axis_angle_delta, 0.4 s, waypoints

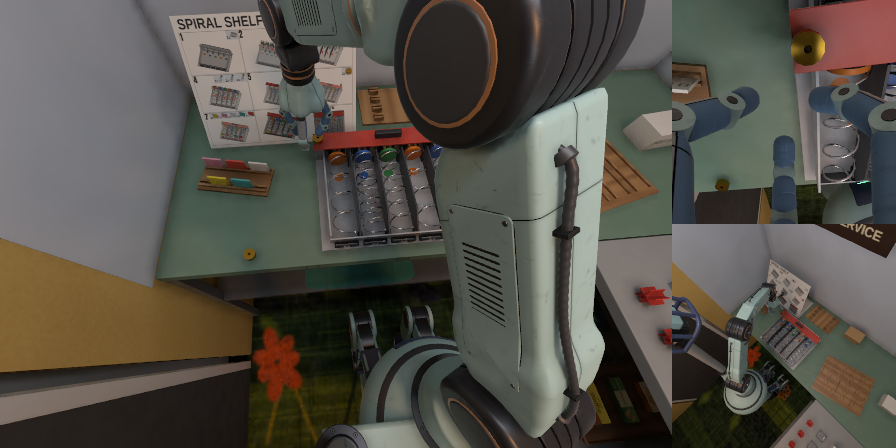R 495 232 130, 0 0 -100, -60 -80 0, 41, tips 0 -29 146, 25 14 146, -24 14 147. Base. Camera 40 205 602, 42 -4 -90, -9 -100 0

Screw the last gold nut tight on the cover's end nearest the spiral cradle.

position: -8.3 5.4 0.4; rotation: 0.00 0.01 1.00 45.7; gripper: 4.4; thumb: 0.0 -0.1 0.0; index: 0.1 0.1 0.0; middle: -0.2 0.1 0.0
base: 0.0 -0.1 0.0
